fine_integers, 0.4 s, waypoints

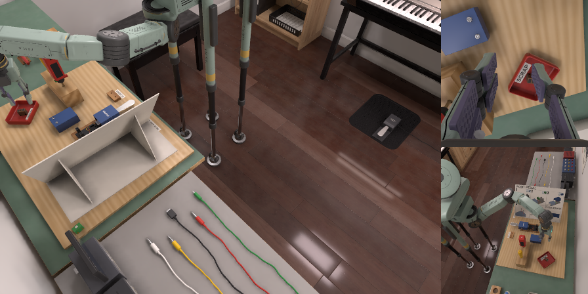R 818 -63 169, 6 -5 -100, 94 -33 7, 41. Base. Camera 833 966 941, -40 -41 -82, -72 70 -1
81763,-6349,16947,25056,17740,311,4136,0,0,0

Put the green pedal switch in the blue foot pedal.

79667,5650,24962,22572,19804,509,4137,-1,20,1
